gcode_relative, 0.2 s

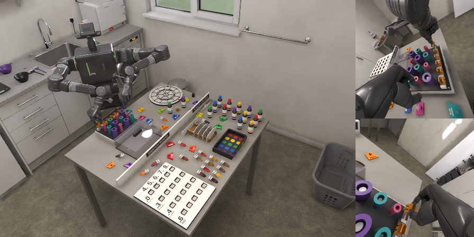R 506 -54 113, 1 -1 -100, 62 -78 1, 4, tips 15 32 124, 16 59 125, 7 44 64, -10 41 57, -21 41 52. L 390 168 156, -1 0 -100, -91 41 1, 12, tips 15 -27 124, 15 -66 126, 7 -43 75, -10 -41 66, -21 -39 60. Base. Camera 2068 181 1313, -76 16 -63, 25 97 -6

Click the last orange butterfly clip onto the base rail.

T1 G91 G1 X-7.9 Y4.7 Z-3.8 A0.5 B0.3 C1.1 S0.0
T2 G91 G1 X0.0 Y0.0 Z0.0 A0.0 B0.0 C0.0 S12.2
